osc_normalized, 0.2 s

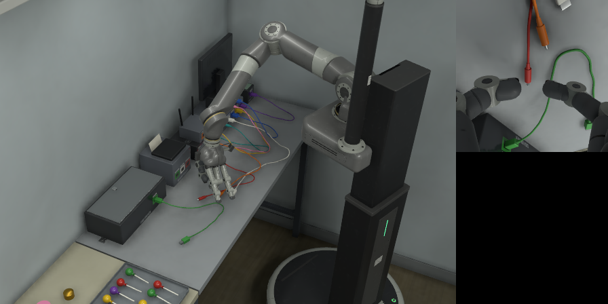R 385 397 64, -5 15 -99, -98 17 8, 24, tips 0 -25 157, 30 122 160, 0 23 160, -30 125 157. Base. Camera -971 1521 1523, 60 -54 -60, -66 -75 1

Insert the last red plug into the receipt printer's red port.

[0.005, -0.013, -0.070, -0.007, -0.011, 0.017, 0.82, 0.000, 0.039, -0.001, 0.000, 0.000, 0.000, 0.000, -0.027, 0.001, 0.000, 0.000, 0.000, 0.000, 0.000, 0.000]
